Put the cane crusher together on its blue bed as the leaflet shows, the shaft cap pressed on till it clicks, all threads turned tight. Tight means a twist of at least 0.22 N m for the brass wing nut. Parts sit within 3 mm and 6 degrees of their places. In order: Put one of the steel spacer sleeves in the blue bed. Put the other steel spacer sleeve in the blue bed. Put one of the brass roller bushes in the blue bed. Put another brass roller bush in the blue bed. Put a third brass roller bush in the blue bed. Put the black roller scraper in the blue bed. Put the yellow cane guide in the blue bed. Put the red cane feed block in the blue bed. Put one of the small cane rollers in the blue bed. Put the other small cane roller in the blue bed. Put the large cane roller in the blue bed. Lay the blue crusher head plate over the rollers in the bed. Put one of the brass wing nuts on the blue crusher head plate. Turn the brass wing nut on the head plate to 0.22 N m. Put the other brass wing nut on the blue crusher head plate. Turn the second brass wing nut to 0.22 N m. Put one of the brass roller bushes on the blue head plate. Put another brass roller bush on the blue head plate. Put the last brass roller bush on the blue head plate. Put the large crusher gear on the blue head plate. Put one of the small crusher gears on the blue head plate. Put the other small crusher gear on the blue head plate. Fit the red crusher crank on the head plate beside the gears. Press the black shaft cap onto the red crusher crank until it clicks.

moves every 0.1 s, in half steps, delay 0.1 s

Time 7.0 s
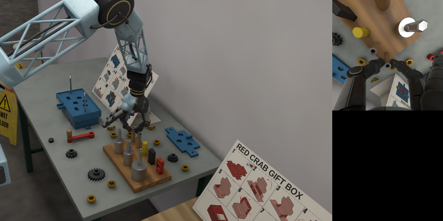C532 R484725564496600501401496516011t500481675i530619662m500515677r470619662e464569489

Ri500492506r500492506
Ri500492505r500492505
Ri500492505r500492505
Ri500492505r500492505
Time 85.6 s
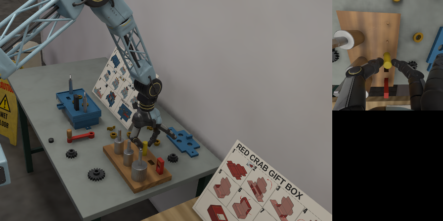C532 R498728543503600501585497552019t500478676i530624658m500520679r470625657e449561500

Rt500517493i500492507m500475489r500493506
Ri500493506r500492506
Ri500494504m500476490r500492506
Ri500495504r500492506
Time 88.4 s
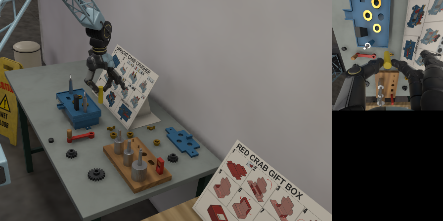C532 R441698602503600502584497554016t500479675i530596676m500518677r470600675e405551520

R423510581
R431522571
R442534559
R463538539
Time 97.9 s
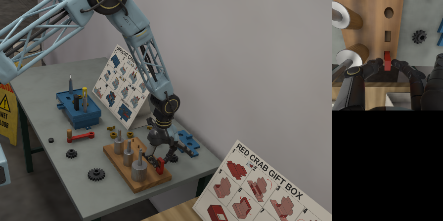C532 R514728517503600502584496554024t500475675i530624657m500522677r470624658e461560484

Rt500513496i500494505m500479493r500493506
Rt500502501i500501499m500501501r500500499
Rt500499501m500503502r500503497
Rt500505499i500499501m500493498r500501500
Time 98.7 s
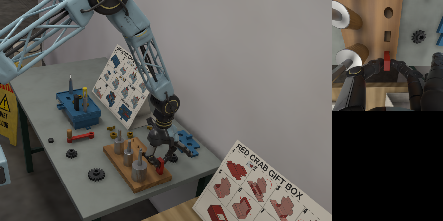C532 R515728517504600503584496554010t500480675i530617663m500513676r470617663e461560483

Ri500492506r500492505
Ri500492505r500492505
Ri500493504r500492505
R500496500i500496502r500492505
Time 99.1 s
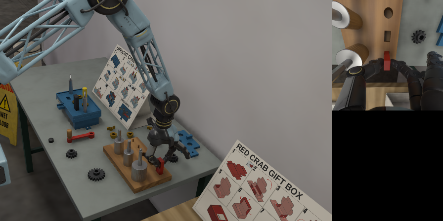C532 R515728517504600503584496554010t500480675i530608670m500514677r470608669e461560483

R500484500i500494503r500492505
R499468502i500494503r500491504
R493442505
R482422515i500495503r500495502
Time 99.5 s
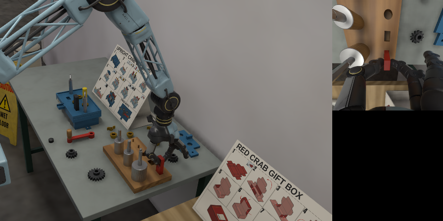C532 R514724517504600503584495554010t500480675i530601674m500514677r470598675e460558482

R461420538i500495502
R440432558
R426446571
R424448572
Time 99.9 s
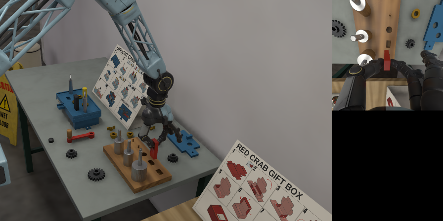C532 R505709526504600503584495554010t500480675i530595676m500514677r470595676e449547483

R423452574
R423454574
R422456576499498502500
R422456576
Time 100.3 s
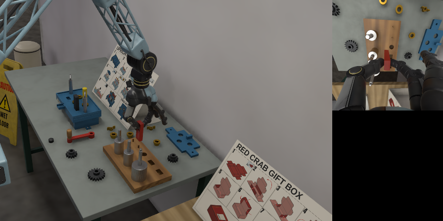C532 R490699541504600503584495554010t500480675i530595676m500514677r470595676e435540489

R420460575
R422460576
R422462576
R421464577
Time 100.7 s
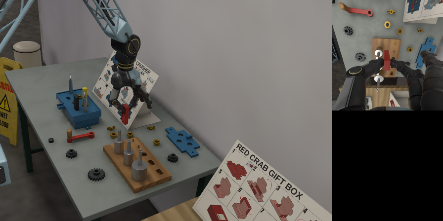C532 R473691556504600502584496554010t500480675i530595676m500514677r470595676e423536494

R418468578
R418468578
R419470576
R419472576
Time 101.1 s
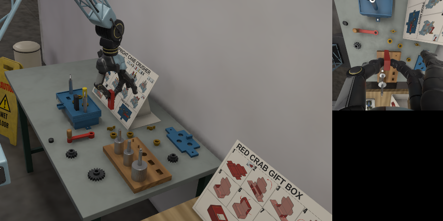C532 R456684572504600502584496554010t500480675i530595676m500514677r470595676e412534499

R418478578
R417480580
R417484580
R417486580
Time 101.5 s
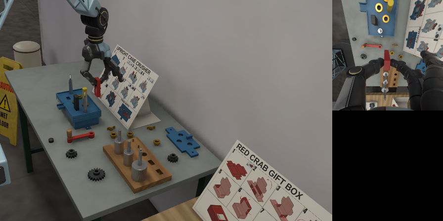C532 R439680588503600502584496554010t500480675i530595676m500514677r470595676e402535505

R415492579
R414498581
R415508579
R418518578
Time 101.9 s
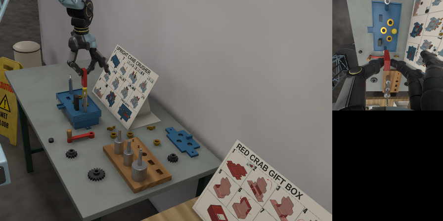C532 R422679604503600502584496554010t500480675i530595676m500514677r470595676e394540512

R422530576
R425544573
R434564562
R444580551502498501500
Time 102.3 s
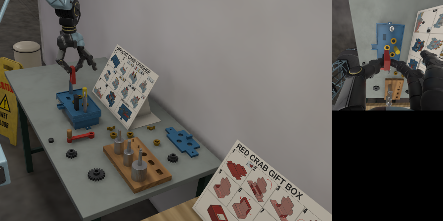C532 R406686619503600502584496555010t500480675i530595676m500514677r470595676e387549523

R463586534
R479582521
R492564510
R496544503
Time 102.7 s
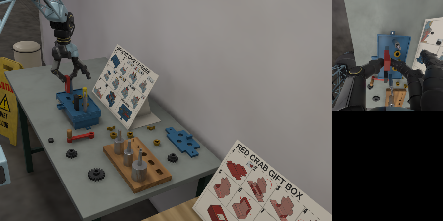C532 R399703626503600502583497555010t500480675i530595676m500514677r470595676e383562533

R498522499
hold
R501500498
hold
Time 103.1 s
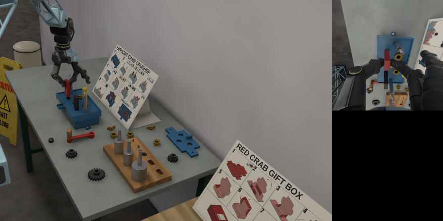C532 R398707626503600502583496555010t500480675i530595676m500514677r470595676e383566535

hold
R504502500500502500500
R506506501
R506508501
R503510499
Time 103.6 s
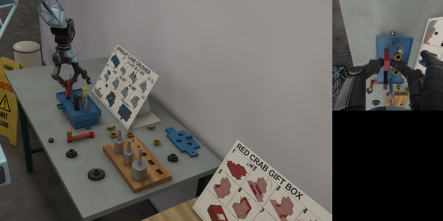C532 R399709627503600502584496554010t500480675i530595676m500514677r470595676e383566535

R501510498
R501510498
R500510500
R500510500
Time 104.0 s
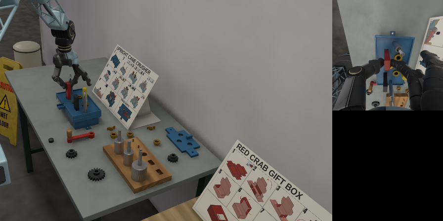C532 R399711626503600502584496554010t500480675i530595676m500514677r470595676e384568536

R500510500
R500510500
R501508498
R501510498
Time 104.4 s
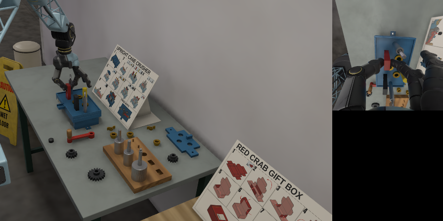C532 R399713627503600502584496554010t500480675i530595676m500514677r470595676e384569537

R501508498
hold
R501500498
hold
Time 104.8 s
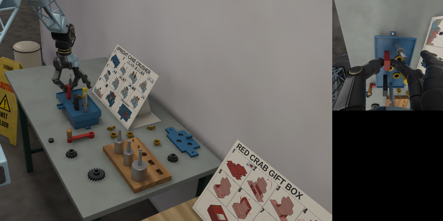C532 R399714627503600502584496554010t500480675i530595676m500514677r470595676e384570537

hold
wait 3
R500498500t500510496m500485494
Rt500502499m500496499
Rt500499500m500501500
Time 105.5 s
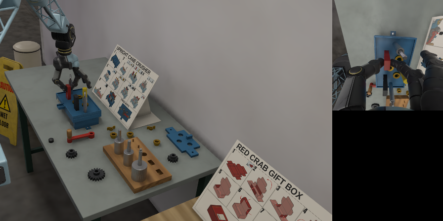C532 R399714627503600502584496554011t500480675i530595676m500514677r470595676e384570537

hold
Rt500499500
Rm500500499
Rt500496500m500503500
R501494498t500491500i500512494m500511500r500512494
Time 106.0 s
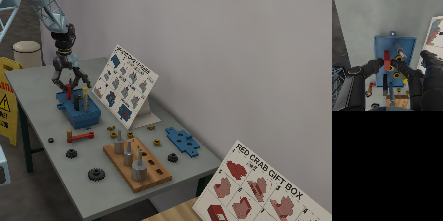C532 R399714627503600502584496554015t500478675i530595676m500516677r470595676e384570537

R501480498t500490500i500520489m500512501r500517491
R500460500t500494501i500520488m500509501r500517490
R500430500i500516489m500504501r500516489
R504412493501500498500t500501500i500512491r500514490
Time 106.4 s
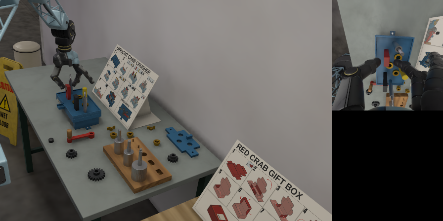C532 R399709627503600502584496554034t500469676i530614666m500527678r470611667e384567536

R527426464501494498500t500501500
R551456437498490499500i500505496r500506495
R570480420498486499500
R572490419500486500500i500501499r500501499
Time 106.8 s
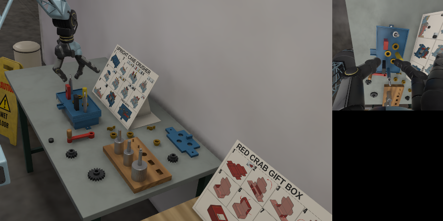C532 R406696618504600503581495558034t500470676i530624658m500528678r470623659e386556528

R570494418500486500500r500503497
R571496418498486499500r500504496
R569498417498486499500i500502498
R569498417498486499500
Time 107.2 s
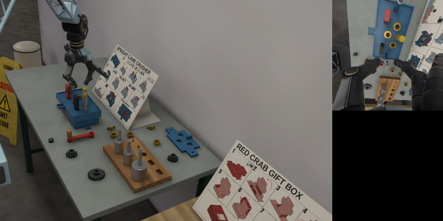C532 R421695602504600504574494567034t500470676i530623659m500528678r470622659e395546519

R571500416500486500500r500504496
R572502416500486500500
R569504417500486500500
R568504419498486499500
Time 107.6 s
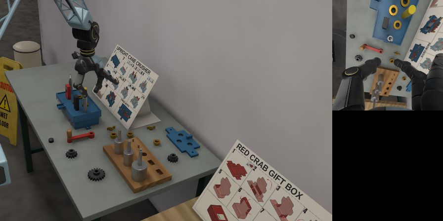C532 R435695584504600505567494574034t500470676i530623659m500528678r470622660e404540510

R571506418498486499500
R571508418500486500500
R571510418500486500500
R569512417500486500500
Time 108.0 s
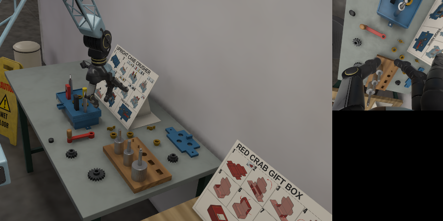C532 R450696568504600506559493580034t500470676i530623659m500528678r470622660e414536501

R569514417500486500500
R567516420500486500500
R561522426500488500500
R550526439500490500500
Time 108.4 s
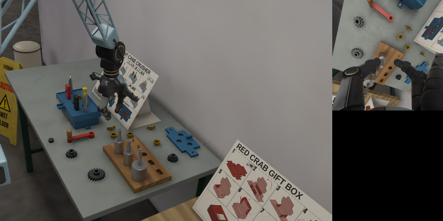C532 R464699552504600506550493586034t500470676i530623659m500528678r470622660e425535491

R537526459500492500500
R523524474
R509516489
hold
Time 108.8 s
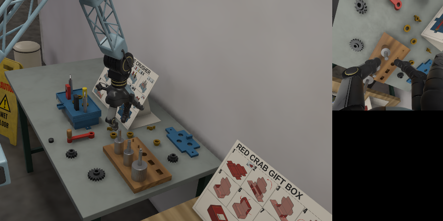C532 R470705544503600507546493588034t500470676i530623659m500528678r470622660e433538487

hold
hold
R502518501t500502500i500502498m500498500r500503497
R502536501501498498500m500499500
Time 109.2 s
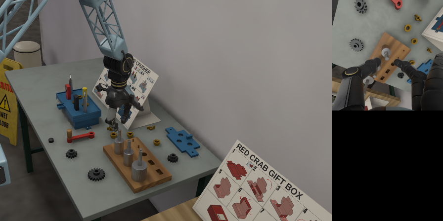C532 R470705544503600507546493588034t500470676i530623659m500528678r470622660e433538487

R502546501t500506498i500501499m500490497r500502498
R500542500t500501500i500502498m500499500r500504497
R501526498t500501500m500498500
Rt500508498i500500499m500489497r500501499
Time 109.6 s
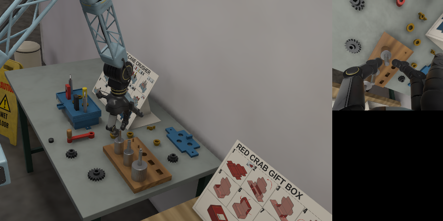C532 R470714544504600507546492589026t500473675i530622660m500523677r470622659e436543492

Rt500500501i500503497m500500501r500502498
R498498499t500502500m500497500r500501499
Rt500498501i500503497m500506502
Ri500503497
Rt500502501i500505496m500498501
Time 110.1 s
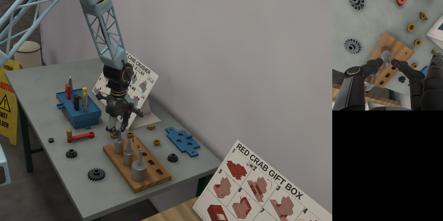C532 R470714544504600507546492589022t500476675i530619662m500521678r470624657e437543492

R500498500499500502500t500504500
R499500502m500495500
Rt500505500m500494500
Rt500505500m500495500
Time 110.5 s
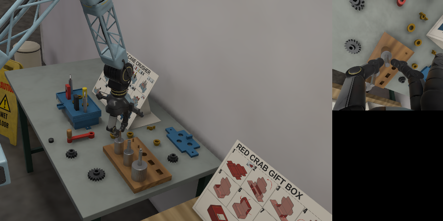C532 R470714544503600506546493589016t500478676i530623659m500518678r470624657e437544492

Rm500495500
Rt500499500m500494500
Rt500504498m500493497
Rt500513494i500498501m500480490r500495505
Rt500523490i500495504m500469482r500493506
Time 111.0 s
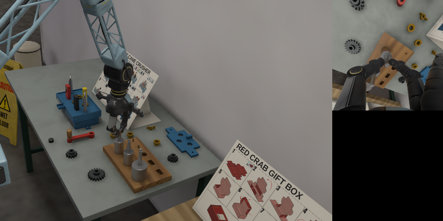C532 R470714544503600506546493589009t500480676i530623659m500513678r470624657e437544492

Rt500525489i500492507m500466480r500493506
Ri500493505r500492506
Ri500495504m500466480r500492506
R500494500t500523489i500495503r500492506
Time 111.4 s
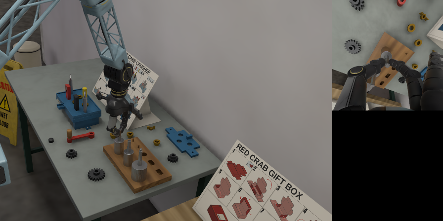C532 R470714544503600506546493589006t500483675i530612667m500512678r470616664e437544492

R500490500i500494504r500492505
R500478500r500492505
R499464502i500494503r500494504
R494448506500498500500i500496502r500493504
